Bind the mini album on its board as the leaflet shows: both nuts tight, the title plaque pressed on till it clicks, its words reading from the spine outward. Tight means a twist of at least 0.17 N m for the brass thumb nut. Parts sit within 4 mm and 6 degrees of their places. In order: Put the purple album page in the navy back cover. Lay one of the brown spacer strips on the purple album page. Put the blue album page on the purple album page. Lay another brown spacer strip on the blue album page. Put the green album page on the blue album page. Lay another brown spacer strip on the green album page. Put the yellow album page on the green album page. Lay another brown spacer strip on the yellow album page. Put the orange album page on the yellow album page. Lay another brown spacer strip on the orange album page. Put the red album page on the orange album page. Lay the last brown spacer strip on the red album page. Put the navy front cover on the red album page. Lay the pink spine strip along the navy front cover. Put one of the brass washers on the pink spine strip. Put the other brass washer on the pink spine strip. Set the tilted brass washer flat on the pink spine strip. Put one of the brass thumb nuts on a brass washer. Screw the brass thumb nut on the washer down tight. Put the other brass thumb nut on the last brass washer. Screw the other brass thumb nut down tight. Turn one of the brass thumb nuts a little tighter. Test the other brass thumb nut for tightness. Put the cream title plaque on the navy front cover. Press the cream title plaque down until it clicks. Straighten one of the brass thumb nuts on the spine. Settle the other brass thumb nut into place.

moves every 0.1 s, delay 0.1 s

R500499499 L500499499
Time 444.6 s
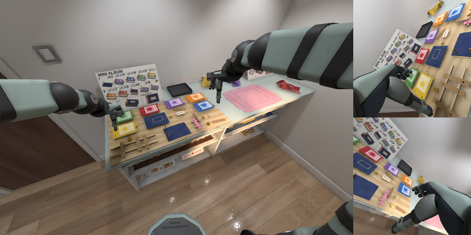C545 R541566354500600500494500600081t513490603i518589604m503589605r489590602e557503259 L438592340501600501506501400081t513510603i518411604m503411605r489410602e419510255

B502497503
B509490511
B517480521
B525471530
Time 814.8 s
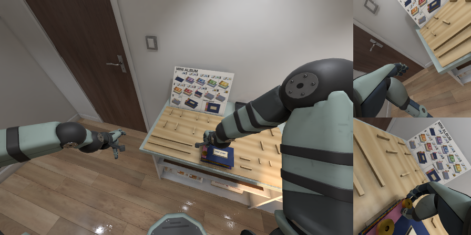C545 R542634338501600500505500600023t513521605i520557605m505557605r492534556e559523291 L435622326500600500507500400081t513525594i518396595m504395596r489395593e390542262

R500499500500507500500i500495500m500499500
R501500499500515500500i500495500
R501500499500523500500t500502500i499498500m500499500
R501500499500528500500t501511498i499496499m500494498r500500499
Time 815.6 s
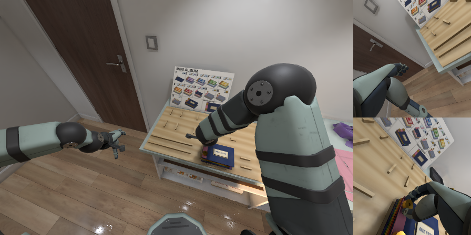C545 R542634339500600500555500583017t510523604i520550605m505554606r492534553e542525292 L435622326500600500507500400081t513525594i518396595m504395596r489395593e390542262

Rt508522492i498490496m500486493r500500498
Rt508523492m500485493r500500498
R501499498500502500500i498490496m499485493r500500498
R501499499500508500500r500500498
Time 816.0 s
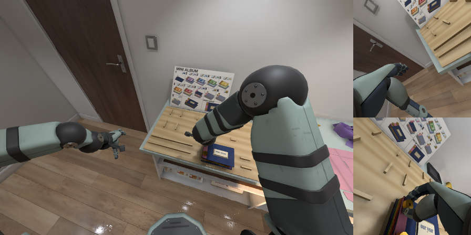C545 R542634339500600500560500580016t509524604i520550605m506554606r492534551e541526291 L435622326500600500507500400081t513525594i518396595m504395596r489395593e390542262

R501500499500515500500
R502499499500524500500t509523491r500501498
R502499498500527500500
R502499498500518500500t512523491
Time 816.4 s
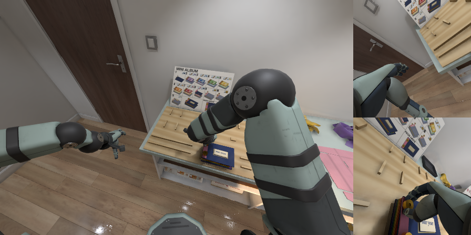C545 R542635339500600500572500569015t507524604i521549604m506554606r492534549e538528292 L435622326500600500507500400081t513525594i518396595m504395596r489395593e390542262

R502499498500507500500
Rt514523491r500501499
hold
R501499499
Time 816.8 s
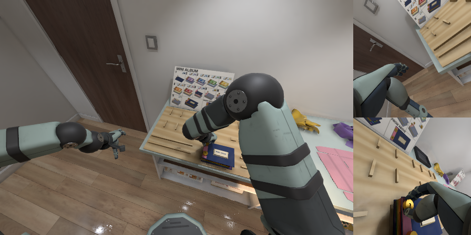C545 R542634339500600500585500552015t507524603i521549604m506554606r492535548e536529293 L435622326500600500507500400081t513525594i518396595m504395596r489395593e390542262

hold
Rt514524491i497490496
hold
R501500499500500500500t512526490i497488496m499482492
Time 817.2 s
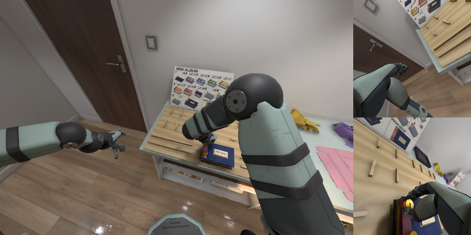C545 R542634339501600500585500552015t511524604i521549604m506554606r492536547e536530293 L435622326500600500507500400081t513525594i518396595m504395596r489395593e390542262

Rt503522492i497490497m499482492
R500500497t493514494m499487495
Rt492509496i498492497m499489496
Ri499491497
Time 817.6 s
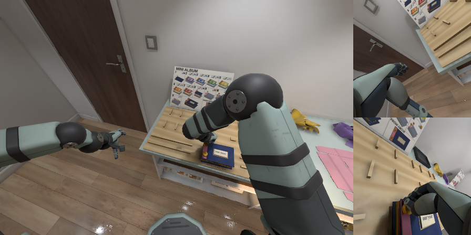C545 R542634339501600501585499552000t524540599i519545604m506547603r492536547e536530293 L435622326500600500507500400081t513525594i518396595m504395596r489395593e389542262

Rt493509496
Rt493510496i499490496m498488495
Rt495509496i499491496m498489495
R498501495499498501500t494500500i500499499m499497498r500499502
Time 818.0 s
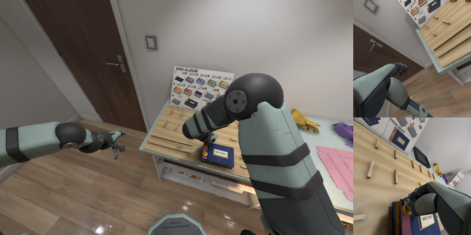C545 R542634339501600501586499552000t523540600i519544604m505546605r492536547e536529293 L435622325500600500507500400081t513525594i518396595m504395596r489395593e389542262

R499501495t492485504i501511501m501509500r500499504
R499501495499497501500t491477505i501516501m501515501r500498508
Rt489474505i501516501m501516501
Rt488471505m500510501
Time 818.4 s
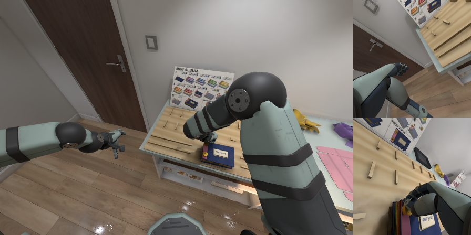C545 R543633339500600501584499554006t523537600i520555605m505556605r492534553e537529293 L435622325500600500507500400081t513525594i518396595m504395596r489395593e390542262

R499502494499500500500t486470503m500503500
Rt486477500
Rt493493499
Rt501506500
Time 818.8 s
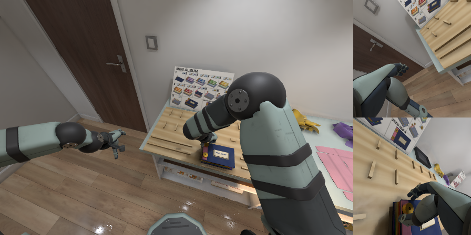C545 R542634339501600500584500554044t508506604i520562605m505562605r492534555e536529293 L435621326500600500507500400081t513525594i518396595m504395596r489395593e390542262

Rt505511501
hold
Rt503501500
R500496499t501502500i500499500
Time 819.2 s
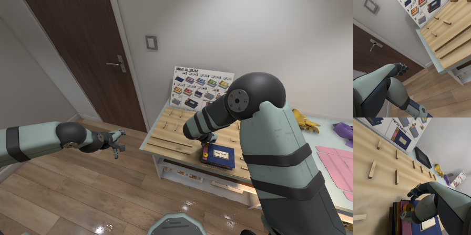C545 R542634339501600500584500554036t511514605i520562605m505562605r492534555e536529293 L435622326500600500507500400081t513525594i518396595m504395596r489395593e390542262

R501491499t501502500m500499500
R500489494t501509499i499496500m500496499r500500499
R498490487t500502500i499500500m500499500r499500500
R497493479500501500500i500501500m500501500r500500501
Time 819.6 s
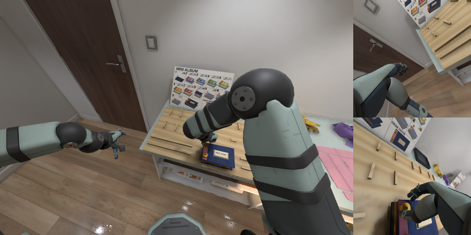C545 R542631337500600500584500554029t513518604i520560605m505560605r492534555e537527291 L435622326500600500507500400081t513525594i518396595m504395596r489395593e390542262

R495497472r500500501
R495500473500501500500m500501500
R496500479
R498500485
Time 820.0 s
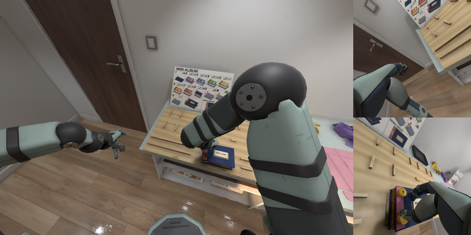C545 R540630328500600500585500553032t513517605i520562605m505562605r492534556e535523288 L435622326500600500507500400081t513525594i518396595m504395596r489395593e390542262

R500500490
R500500494
R500499495
R500499496
